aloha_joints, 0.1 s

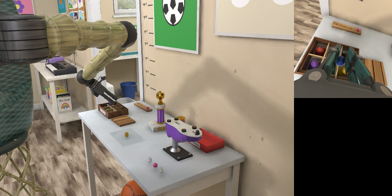R joints 90 2 58 80 54 80 126, 877 84 857, 58 -40 -71, -56 -83 1, 23. Torso joints 749. Base. Camera -407 -877 1344, 84 46 -29, 48 -88 -3
[1.572, 0.041, 1.005, 1.388, 0.935, 1.402, 2.195, 0.20, 0.749, 0.000, 0.000, 0.000]

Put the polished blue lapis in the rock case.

[1.543, 0.009, 1.004, 1.277, 0.929, 1.348, 2.140, 0.00, 0.749, 0.000, 0.000, 0.000]
